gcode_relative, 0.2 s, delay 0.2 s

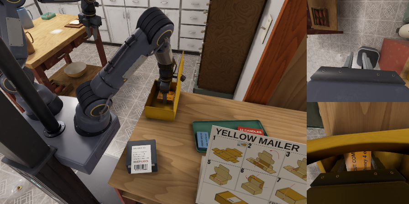R 404 -379 23, 1 0 -100, -99 -12 -1, 74. L 487 90 287, 4 21 -98, 5 -98 -21, 28. Base. Camera -308 -606 710, 66 29 -70, 35 -93 -5

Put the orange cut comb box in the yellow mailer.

T1 G91 G1 X0.5 Y0.0 Z-0.9 A0.0 B0.0 C0.0 S61.7
